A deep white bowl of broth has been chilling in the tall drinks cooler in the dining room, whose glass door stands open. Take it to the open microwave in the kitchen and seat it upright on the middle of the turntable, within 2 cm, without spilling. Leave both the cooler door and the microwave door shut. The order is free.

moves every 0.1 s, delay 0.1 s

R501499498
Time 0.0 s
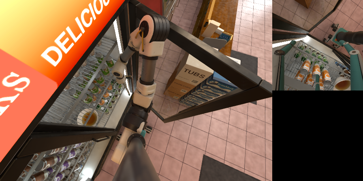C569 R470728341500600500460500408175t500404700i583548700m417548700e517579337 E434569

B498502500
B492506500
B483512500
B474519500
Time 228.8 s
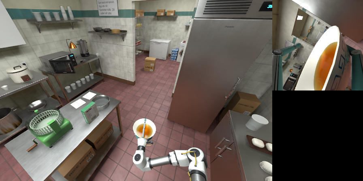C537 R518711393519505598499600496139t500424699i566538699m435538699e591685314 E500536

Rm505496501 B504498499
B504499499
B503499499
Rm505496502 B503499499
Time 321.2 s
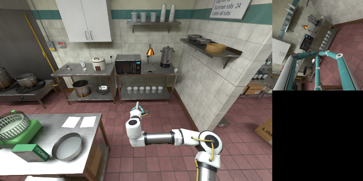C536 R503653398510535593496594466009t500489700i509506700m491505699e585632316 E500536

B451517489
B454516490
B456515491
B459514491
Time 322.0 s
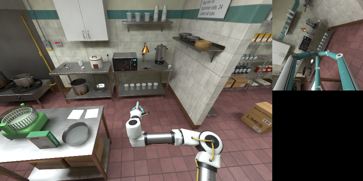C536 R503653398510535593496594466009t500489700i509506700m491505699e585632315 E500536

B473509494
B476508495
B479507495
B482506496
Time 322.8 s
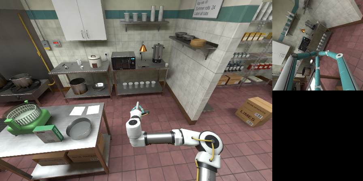C536 R504653398510535593496594466009t500489700i509506700m491505699e585632313 E500536

hold
hold
hold
B500501500
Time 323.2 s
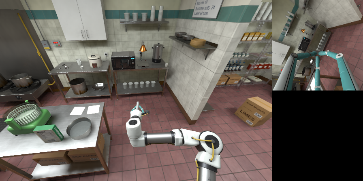C536 R504653398510535593496594465009t500489700i509506700m491505699e585632312 E500536

B499503500
B497506499
B496509499
B495513499
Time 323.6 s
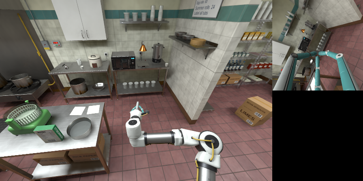C536 R503653398510535593496594465009t500489700i509506700m491505699e584632312 E500536

B494516499
B493519498
B492521498
B491524498
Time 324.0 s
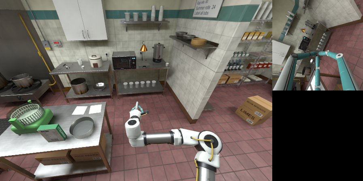C536 R502653398510535593496594465009t500489700i509506700m491505699e584632313 E500536

B489528497
B488531497
B487533497
B486536497
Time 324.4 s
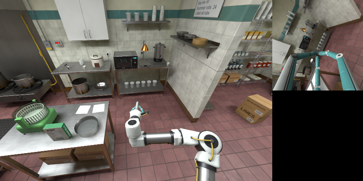C536 R502653398510535593496594466009t500489700i509506700m491505699e585632313 E500536

B485539496
B485542496
B484544496
B482547496
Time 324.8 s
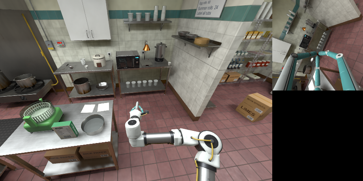C536 R502653398510535593496594466009t500489700i509506700m491505699e585632314 E500536

B481549496
B480551495
B480553495
B479556495
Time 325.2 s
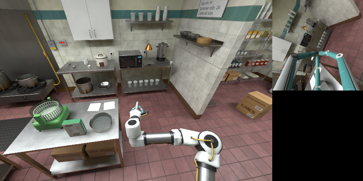C536 R502653398510535593496594465009t500489700i509506700m491505699e586632314 E500536

B478558495
B477559495
B477561494
B477563494
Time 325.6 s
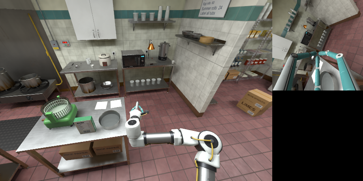C536 R502653398510535593496594466009t500489700i509506700m491505699e586632314 E500536

B476564494
B475565494
B475567494
B474568494
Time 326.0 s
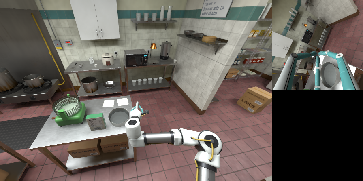C536 R502653398510535593496594465009t500489700i509506700m491505699e587632314 E500536

B474569494
B473570494
B473571493
B473572493
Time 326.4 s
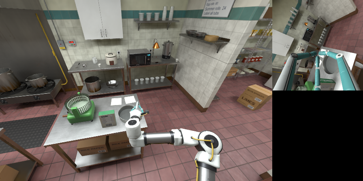C536 R502653398510535593496594465009t500489700i509506700m491505699e587632314 E500536

B473572493
B473572494
B473572494
B473572493
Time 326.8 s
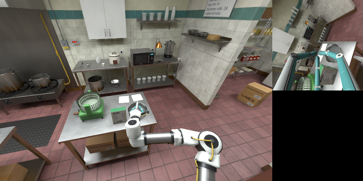C536 R503653398510535593496594466009t500489700i509506700m491505699e587632314 E500536

B473572493
B473572493
B473571494
B473571494
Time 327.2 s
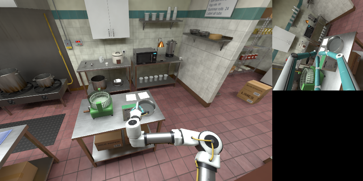C536 R503653398510535593496594466009t500489700i509506700m491505699e588632314 E500536

B473570494
B474570493
B475569493
B475568494
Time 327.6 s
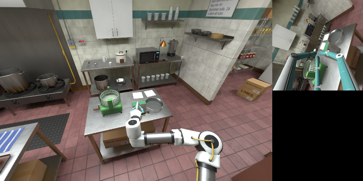C536 R503653398510535593496594466009t500489700i509506700m491505699e588632314 E500536

B475566494
B475564494
B476563494
B476562495
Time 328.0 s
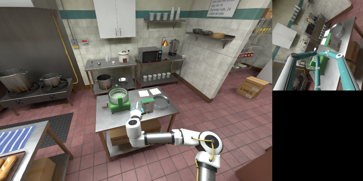C536 R503653398510535593496594466009t500489700i509506700m491505699e588632314 E500536

B477560495
B478558495
B479556495
B480555495
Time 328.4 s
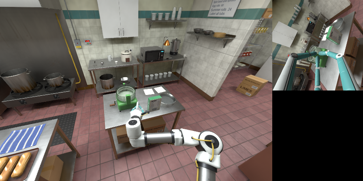C536 R503653398510535593496594466009t500489700i509506700m491505699e588632314 E500536

B480552495
B481550495
B482547495
B483545496
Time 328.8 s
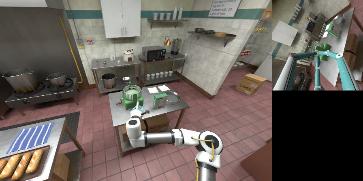C536 R504653398510535593496594466009t500489700i509506700m491505699e588632314 E500536

B484543496
B485540496
B486537497
B487534497
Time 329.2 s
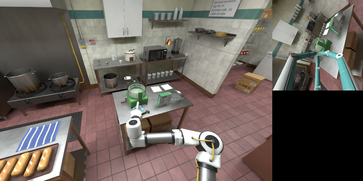C536 R504653398510535593496594466009t500489700i509506700m491505699e588632313 E500536

B488532497
B489529497
B490526498
B491523498
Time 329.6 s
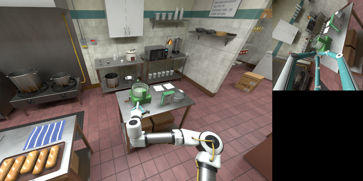C536 R504653398510535593496594466009t500489700i509506700m491505699e587632313 E500536

B492520498
B494516498
B495513499
B496510499
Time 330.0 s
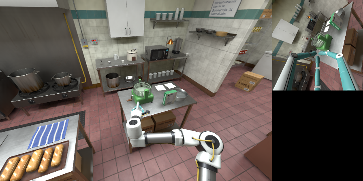C536 R504653398510535593496594466009t500489700i509506700m491505699e587632313 E500536

B497508500
hold
hold
hold
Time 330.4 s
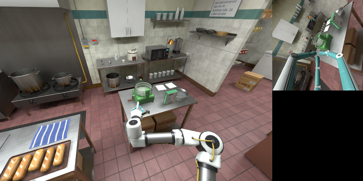C536 R504653398510535593496594466009t500489700i509506700m491505699e587632312 E500536

hold
hold
hold
hold
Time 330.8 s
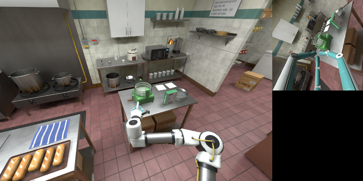C536 R504653398510535593496594465009t500489700i509506700m491505699e585632312 E500536

B500501502
B500504505
B501507510
B501510515
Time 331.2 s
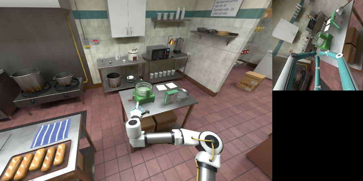C536 R503653398510535593496594466009t500489700i509506700m491505699e584632312 E500536

B501513520
B501517525
B502520529
B502522533
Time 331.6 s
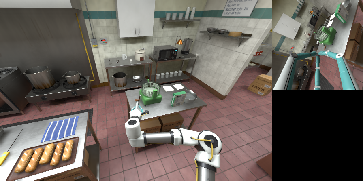C536 R502653398510535593496594465009t500489700i509506700m491505699e584632312 E500536

B502525538
B502528542
B502531546
B502533550
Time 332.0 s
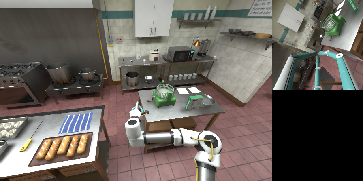C536 R502653398510535593496594465009t500489700i509506700m491505699e586632311 E500536

B502536554
B502539558
B502541561
B502543564
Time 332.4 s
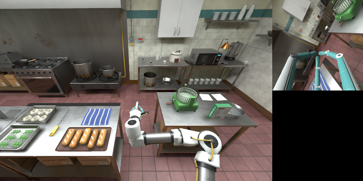C536 R502653398510535593496594465009t500489700i509506700m491505699e587632310 E500536

B503545567
B503547571
B502549573
B501551576
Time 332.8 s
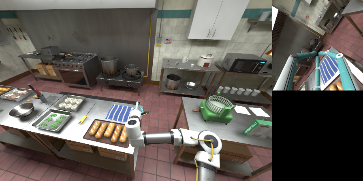C537 R502653398510535593496594465009t500489700i509506700m491505699e588632309 E500536

B502553578
B502554580
B502555582
B502556583
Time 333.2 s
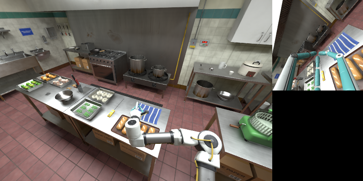C537 R502653398510535593496594465009t500489700i509506700m491505699e588632309 E500536

B502556584
B501557586
B501558587
B502559587
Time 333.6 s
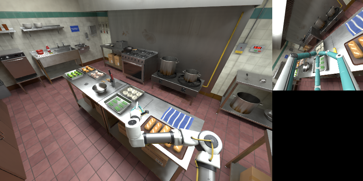C537 R502653398510535593496594465009t500489700i509506700m491505699e589632309 E500536

B502559587
B501559588
B501558588
B502558587
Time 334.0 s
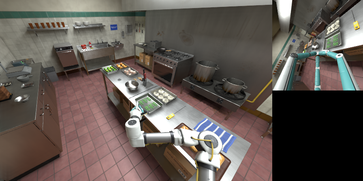C537 R503653397510535593496594465009t500489700i509506700m491505699e590632309 E500536

B502557586
B502557585
B501556584
B502555582
